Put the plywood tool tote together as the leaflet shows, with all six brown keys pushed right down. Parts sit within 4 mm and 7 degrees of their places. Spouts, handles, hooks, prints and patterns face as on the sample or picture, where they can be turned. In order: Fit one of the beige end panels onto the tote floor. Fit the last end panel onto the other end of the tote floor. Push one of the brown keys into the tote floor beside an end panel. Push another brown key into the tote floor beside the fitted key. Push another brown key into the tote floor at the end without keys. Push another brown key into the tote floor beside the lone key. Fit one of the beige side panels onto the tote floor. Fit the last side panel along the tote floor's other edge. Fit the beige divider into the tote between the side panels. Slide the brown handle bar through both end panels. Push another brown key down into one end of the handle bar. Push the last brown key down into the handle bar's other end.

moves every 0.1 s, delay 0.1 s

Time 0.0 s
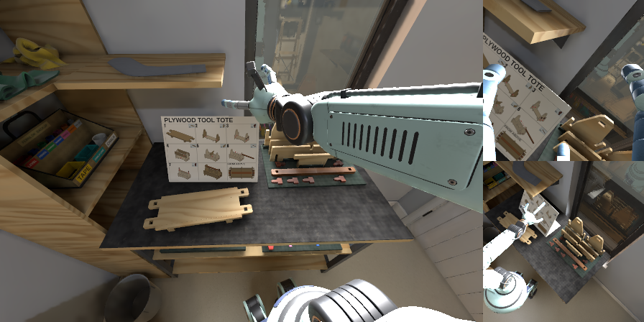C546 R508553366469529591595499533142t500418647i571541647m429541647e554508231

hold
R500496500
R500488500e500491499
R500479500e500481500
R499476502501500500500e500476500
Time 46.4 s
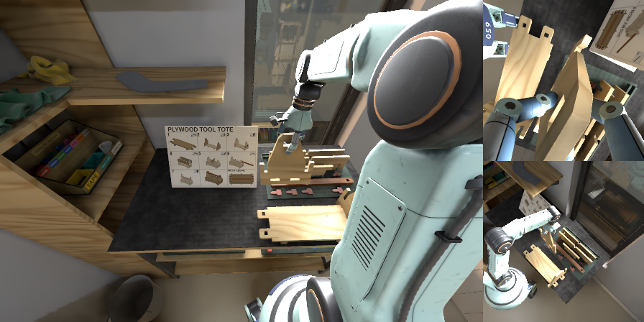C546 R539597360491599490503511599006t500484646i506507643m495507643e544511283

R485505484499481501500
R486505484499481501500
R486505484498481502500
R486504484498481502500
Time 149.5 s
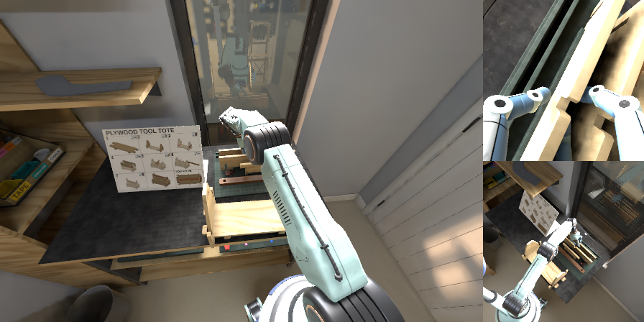C546 R518653417549587506512500401036t500474647i523513647m478513646e516571336

Rt500512500i489494500m510494500
Rt500504500i497498500m503498500
Rt500509496i488493494m511493495
Rt500518490i478487485m522487486
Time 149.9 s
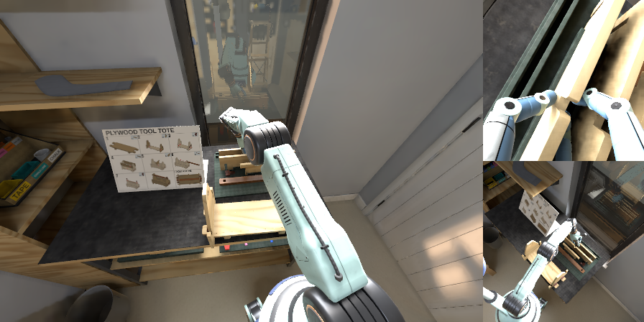C546 R518653417549587506512500401021t500482647i516509647m484510646e516571336

Rt500527484i468482475m531482476
R500498500t500529482i475482479m525482479
R500490500t500529481i476483478m524483478
R500480500t500528483i477482479m524483479
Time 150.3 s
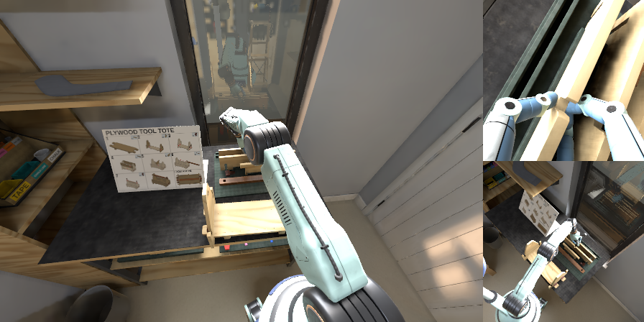C546 R518653417549587506512500401005t500485645i505507642m494507642e516570336

R499473499501500500500t500527483i477483479m523483479
R498469497t500526484i478483480m522483480
R495462494503501500500t500525484i479483481m522484481
R493457489504501500500t500525485i479484482m521484482
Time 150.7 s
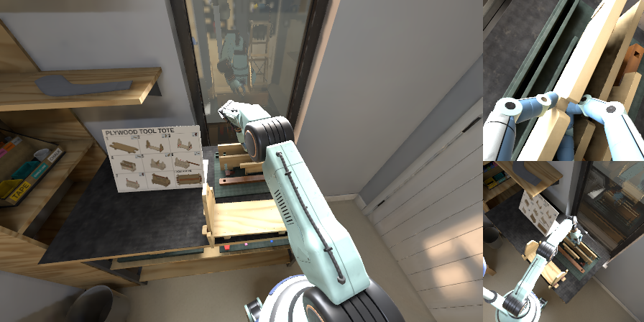C546 R518641416549587507512502401006t500485645i505507642m494507642e517562332

R492455480503501499500t500524485i480484482
R491456472
R492461464499501500500t500524486i480484483m520485483
R492467457498502500500
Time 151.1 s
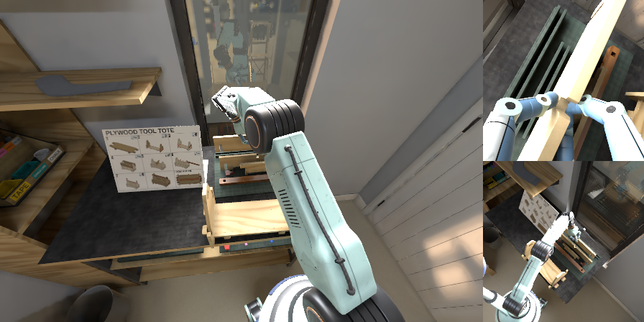C546 R514622407549586510511506401006t500485645i505507642m494507642e517544321

R493475454497502499500
R493480450496502499500i481484483
R495484448496502500500t500523486i481485484m519485484
R496487447496501500500i482485484
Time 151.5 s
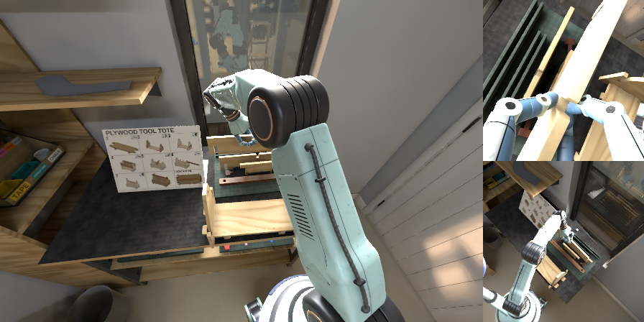C546 R511612386550586506509502400006t500485646i505507642m494507642e519530307

R497490447
R497494447t500523487
R498501448500501500500
R499508452501500501500i482485485
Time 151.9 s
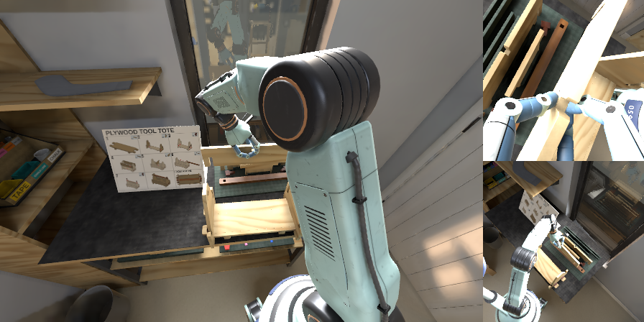C546 R510609364550586504508500400006t500485646i505507642m494507642e523519293

R500515466m518486485
R500520479500500501500t500522487
R499521491i483486485
R499518497i483486486m517486486
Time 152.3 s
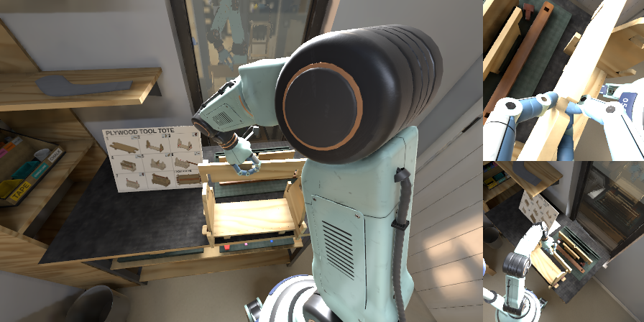C546 R510616351549587506509502400006t500485646i505507642m494507642e524517288

R500510500
hold
R500499500
hold
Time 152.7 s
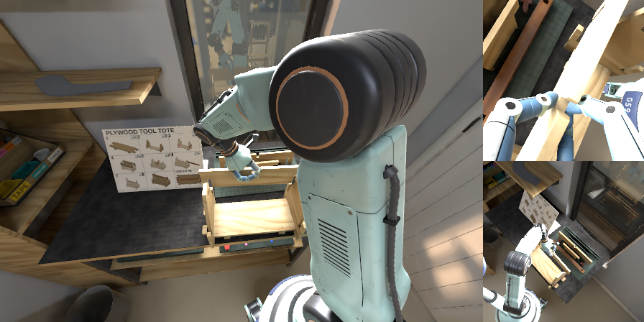C546 R510620350549587505509501400006t500485646i505507642m494507642e523517289

R499501500t500521488
R499507498500499500500i484486486m517487486
R498514496500498500500
R499515496500498500500
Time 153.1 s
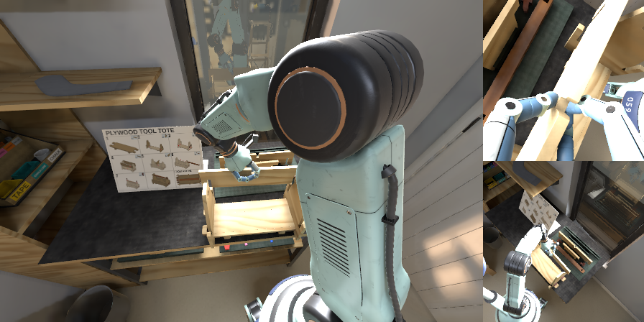C546 R510622350549587506510501400006t500485646i505507642m494507642e522518290

R499513498
R500512499
R500513499
R500517500
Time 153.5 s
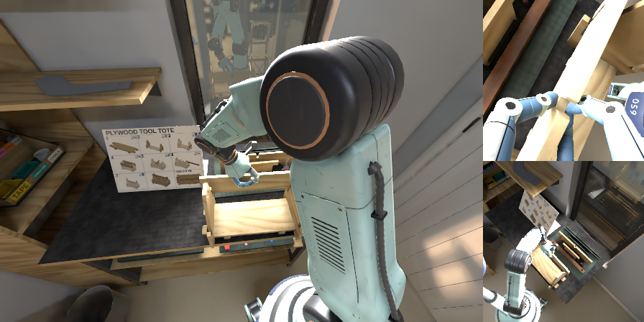C546 R509628349549587506511501401006t500485646i505507642m494507642e520520292

R499521500
R499519500
R500516500
R500513499
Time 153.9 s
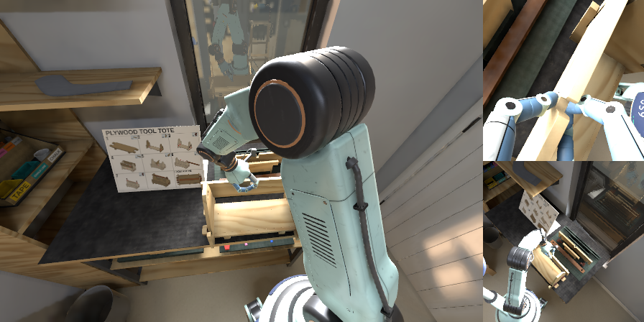C546 R509637349549587506511501401006t500485646i505507642m494507642e517523296

R500513499
R500517500
R500521500
R500519500
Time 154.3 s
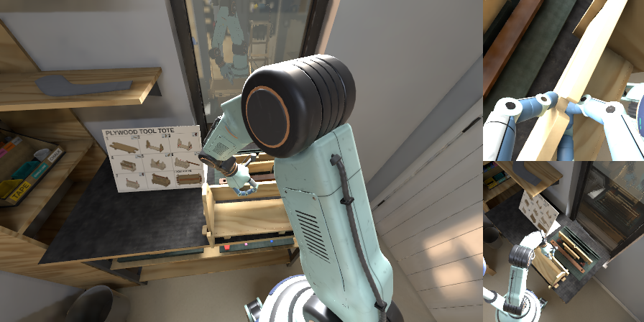C546 R509644349549587506511501401006t500485646i505507642m494507642e514526300

R500515500
R500511499
R500508500
R500504500
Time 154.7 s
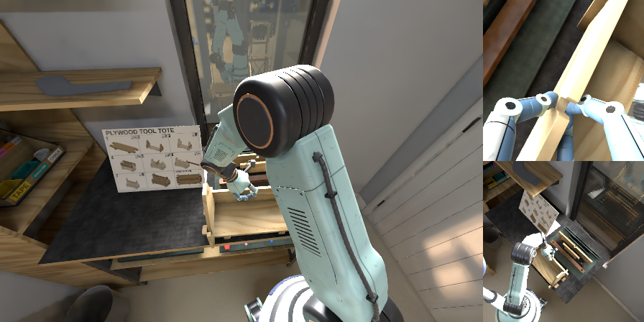C546 R509650349549587506511501401006t500485646i505507642m494507642e513529302

R500503500i483486486
Rt500522487m517486486
hold
R500503500t500517491i487489490m513489490
Rt500506497i495496497m505496497
Rt500499500i501500500m499500500
Rt500497500i502501500m497501500
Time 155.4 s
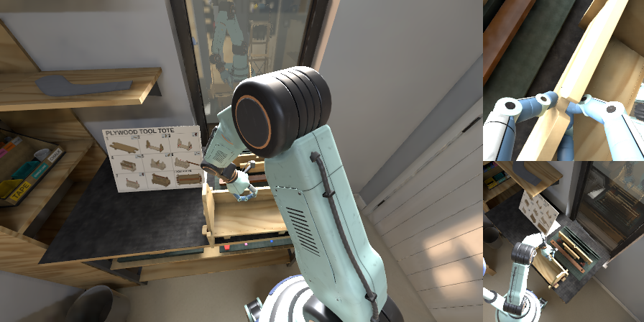C546 R509651349549587507511502401008t500484646i506508643m494508643e512529303

Rt500495500i504502500m496502500
Rt500491500i512505502m490504502
Ri515505503m488504503
Rt500496500i511503503m490503503
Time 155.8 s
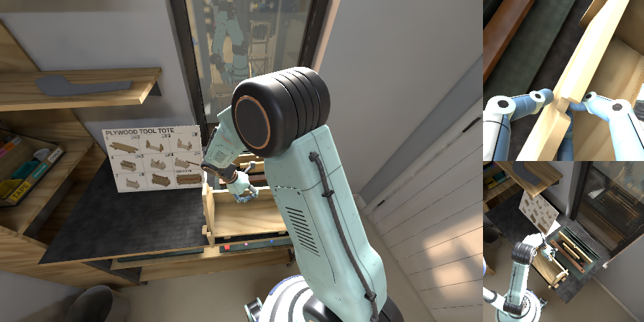C546 R509651349549587506511501401027t500475646i516512644m485511644e512529303

Rm494502502
Ri502500501m497501501
R499499500m498501501
R495491499
R490482499
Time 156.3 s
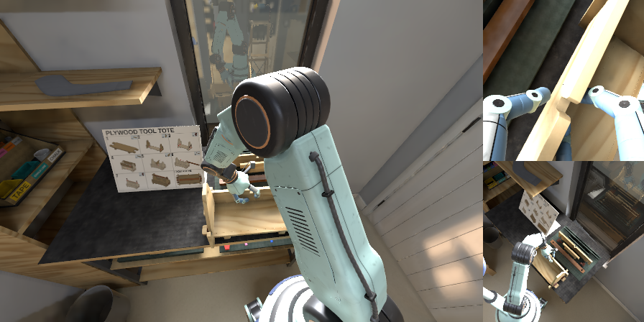C546 R509651349549587506511501401035t500474646i522513646m479513646e512528302

R486475499m499500500
R485472500
R488471507499500501500
R492470517498500503500
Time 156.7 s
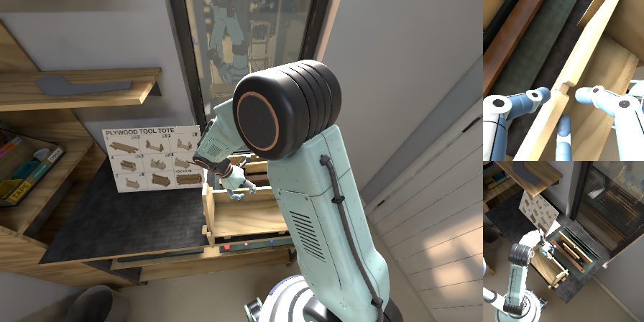C546 R503640349548587507511501401035t500474646i522513646m478513646e514525297

R499473531498500505500
R505478543499500506500i501500500
R509486549499500506500
R512492551499500506500
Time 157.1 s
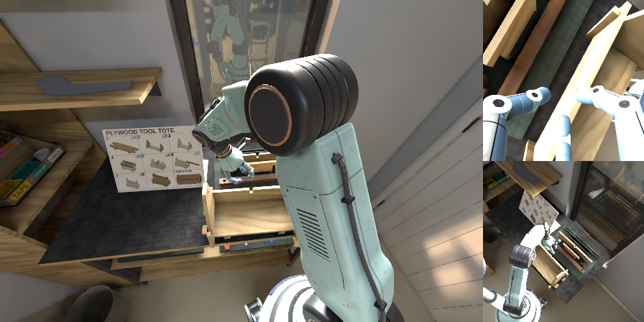C546 R503629364541591504511500401036t500474646i522513646m477513647e518526302

R513497552500500506500
R514500552501500506500
R516504551501499506500
R517508549501499506500
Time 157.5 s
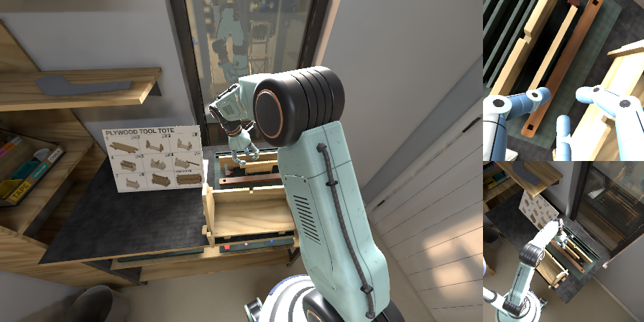C546 R509628386533594503511500401036t500474646i523513646m477513647e521534314

R516515543500499505500
R515520534500500505500
R511521521
R506518508
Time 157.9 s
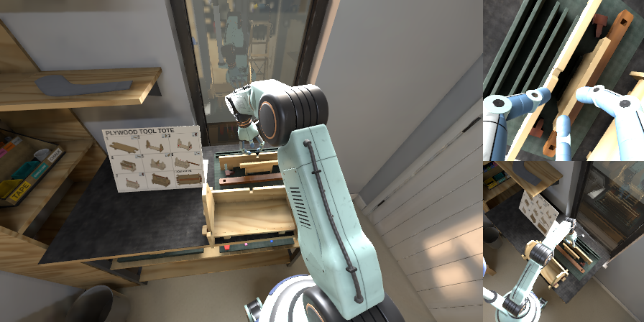C546 R515635403526597503511500401036t500474646i523513646m477513647e524545324

R502510501
hold
R500500500
hold
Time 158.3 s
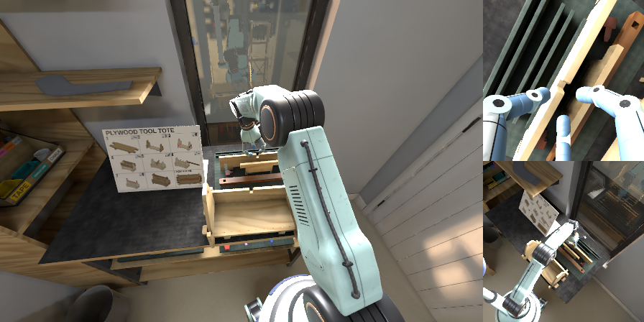C546 R516638404525597504511501401036t500474646i523513646m477513647e524545325

R500502500
R502511500500499501500
R505522500
R507526501
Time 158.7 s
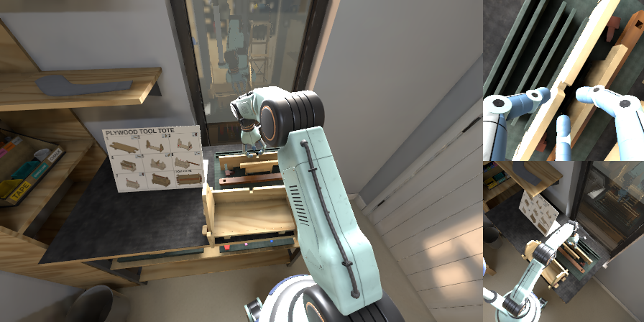C546 R517643404525597504512501401036t500474646i523513646m477513647e524547326

R507526501
R505521501
R503515501
R502509500
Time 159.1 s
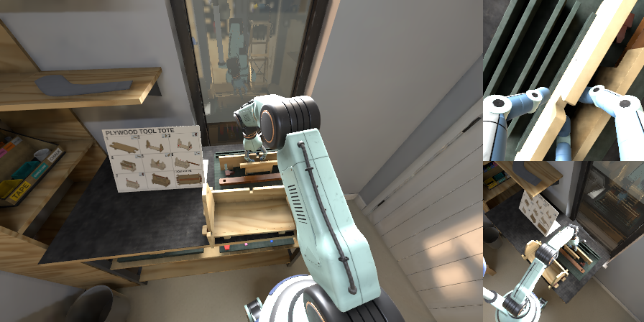C546 R520652405525597504512501401036t500474646i523513646m477513647e525551329

hold
hold
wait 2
Rt500505500i496498500m505497500
Rt500511500i490495500m510494500
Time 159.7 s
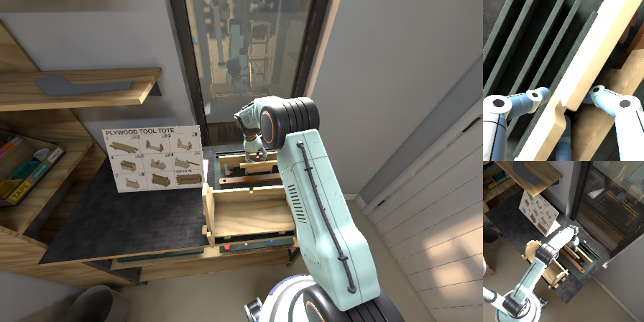C546 R520653405525597504512501401034t500475646i522512646m478513647e525551329

Rt500511500i490495500m510494500
Rt500506498i491495496m509495496
Rt500515492i480488487m521488487
Rt500525484i472482477m529482476
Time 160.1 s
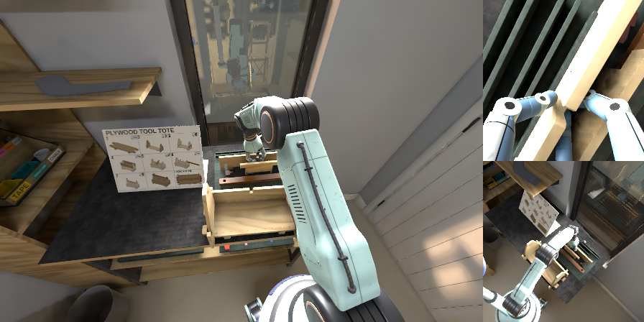C546 R520653405525597504512501401010t500484646i509507643m492507643e525551329

R500498500t500527482i476483480m524482479
R500489500t500529481i476483479m524483478
R500479500t500527483
R499473498
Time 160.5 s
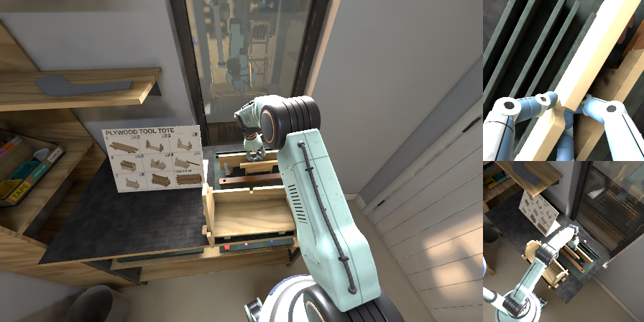C546 R520649405525597504512501401005t500485645i505507642m495507642e525549328

R498468496i476483478
R496461491501501499500
R495454485i477483479
R494453477499502499500
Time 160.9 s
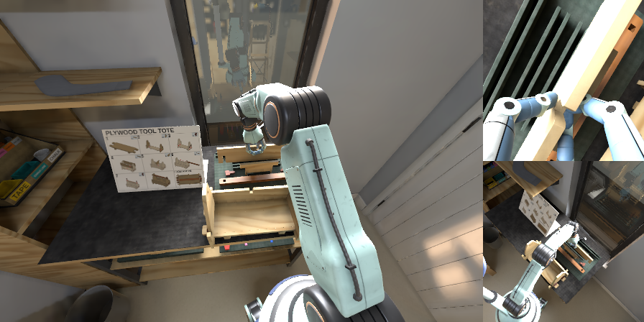C546 R518633401525597505512502401005t500485645i505507642m495507642e526540321

R494456470497502499500
R494459465496502498500
R494461461496502498500
R495464458496502499500
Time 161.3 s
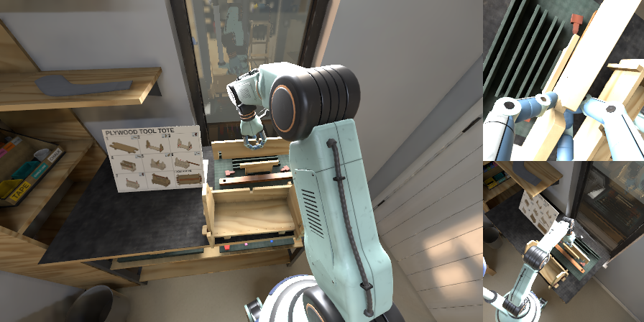C546 R516615386527596500509497400005t500485645i505507642m495506642e527528309

R496464456496501499500
R497467456496501499500
R496468454496500500500
R497470454
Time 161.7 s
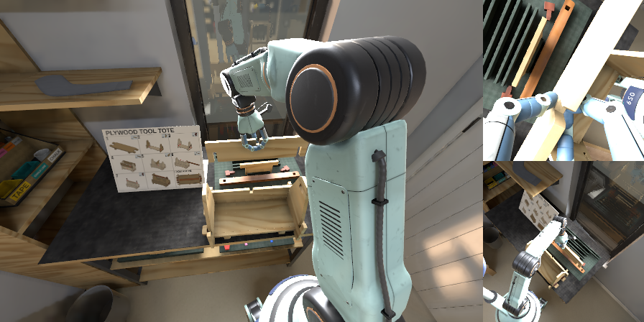C546 R514601367528596495508493401005t500485645i505507642m495506642e530518293

R498470452498500500500
R499473451498500500500
R499476450498499501500
R500481448
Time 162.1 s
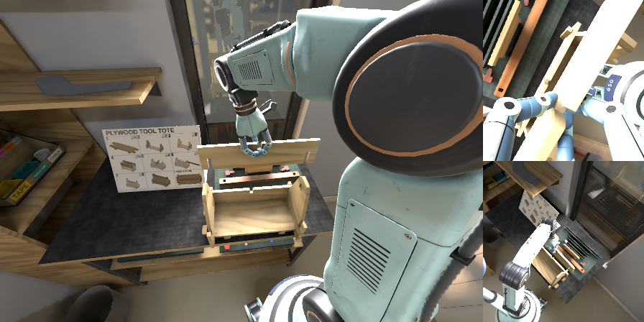C546 R513589346527596494509491401005t500485645i505507642m495507642e536510275

R500488447499499500500
R500499447
R501511448
R500528456501501500500
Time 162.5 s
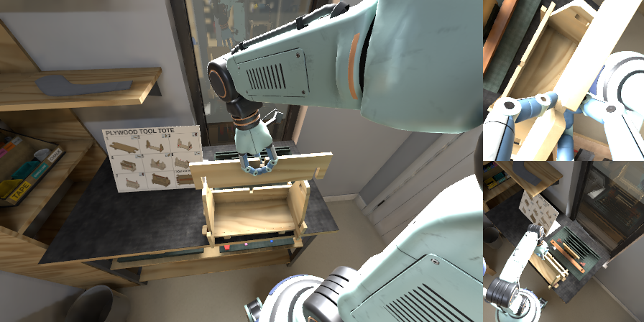C546 R514589323527596494510491401005t500485645i505507642m495506642e545507259

R499540466504501501500
R498546475505501501500
R499546482505501501500
R499540489504500501500
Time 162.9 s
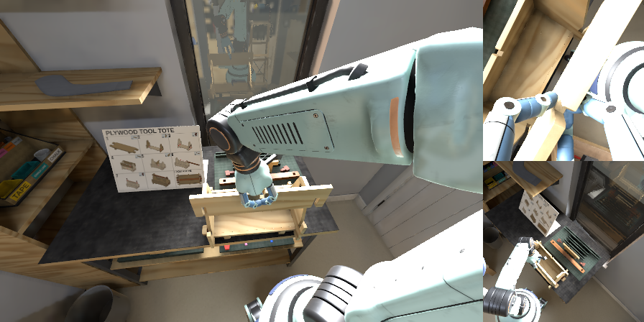C546 R513608312526596500508498400005t500485645i505507642m495506642e549506256

R499530494
R499524497
R500518499
R500510500
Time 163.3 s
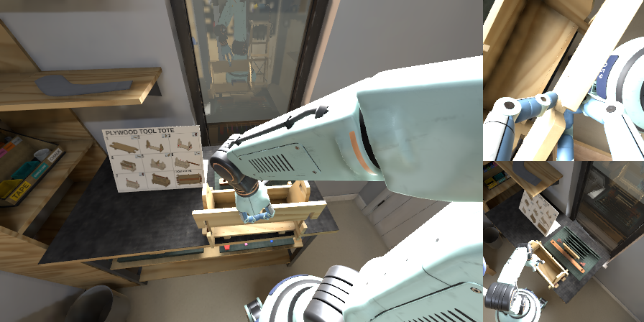C546 R513620310526597502509500400005t500485645i505507642m495507642e545507260

hold
hold
hold
R500507501
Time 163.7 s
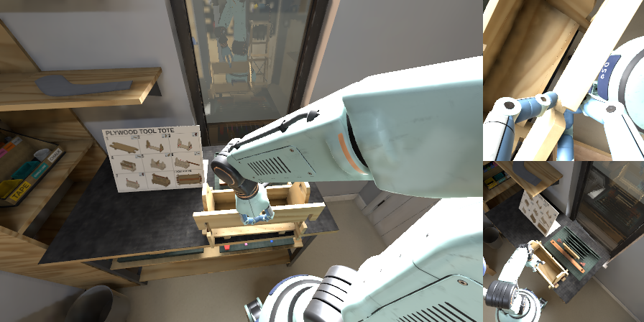C546 R513620310526597502509500400005t500485645i505507642m495506642e545507260

R499514502501499501500
R499515502
R499512501
R500512500
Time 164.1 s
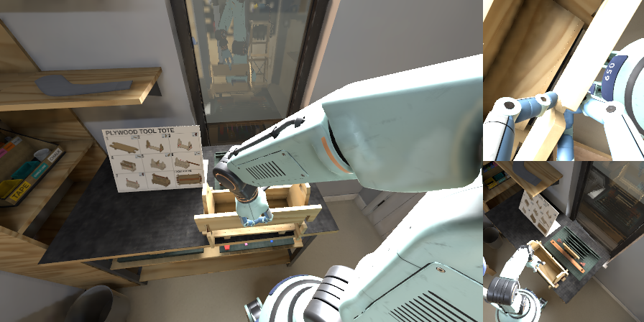C546 R513627311525597503510501400005t500485645i505507642m495506642e542507263

R500513500
R500517500
R500520500
R500519499
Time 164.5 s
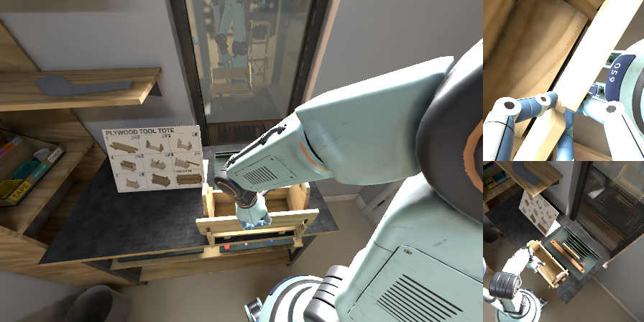C546 R513634311525597503510501400005t500485645i505507642m495506642e537508268

R500515499
R500512500
R500513500
R500518500
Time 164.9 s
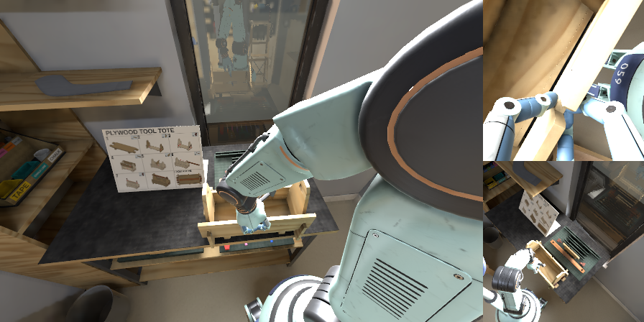C546 R513641311525597503510501400005t500485645i505507642m495506642e533510273

R500521500
R500519500
R500514499
R500511499
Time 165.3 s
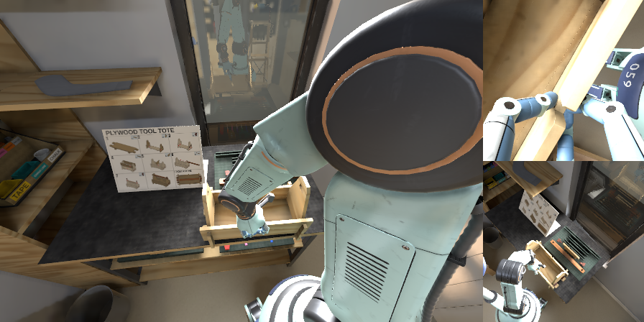C546 R513649311525597503509501400005t500485645i505507642m495506642e527513279

R500508500
R500504500
hold
R500502500499500500500
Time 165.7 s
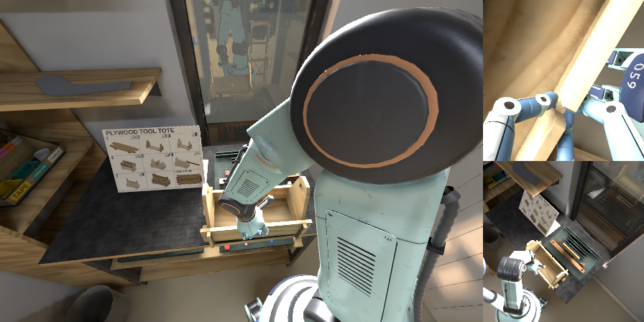C546 R512651311525597503510501400005t500485645i505507642m495507642e526513281

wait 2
R500503500t500521488i482486485m519486484
Rt500507497i493495496m507495496
Rt500499500i501500500m499500500
Rt500497500i502501500m497501500
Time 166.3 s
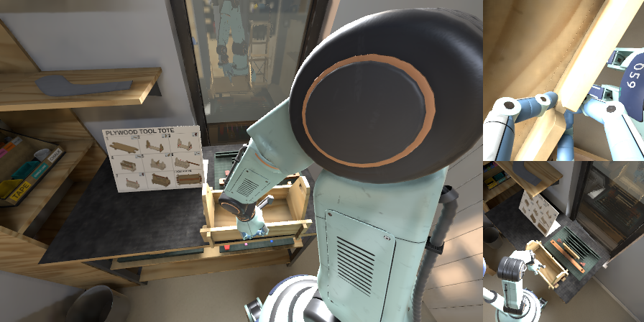C546 R512651311525597503509500400007t500484645i506507642m495507642e525514281

Rt500496500i504502500m496502500
Rt500491500i511504502m490504502
Rt500491501i514505504m487505503
Rt500496501
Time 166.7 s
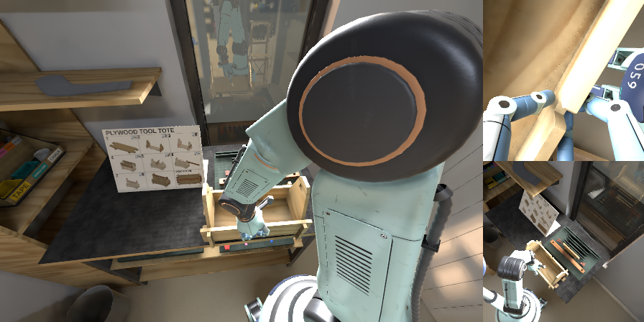C546 R512652311525597502510500400022t500476646i513510643m487510644e525514282

Ri506502502m493502502
hold
R500498500
R497490500
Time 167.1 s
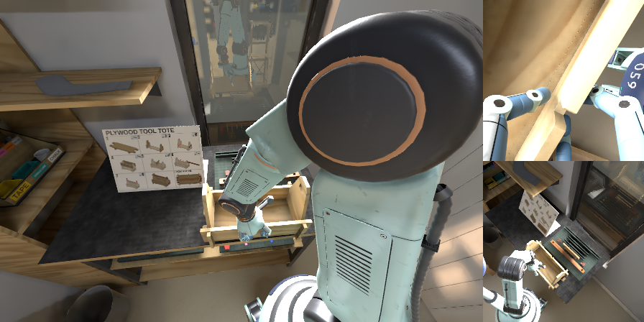C546 R512651311525597502510500400034t500474646i521513646m479513646e525514281

R494480499
R493473499i501500500
R493470502
R493470510
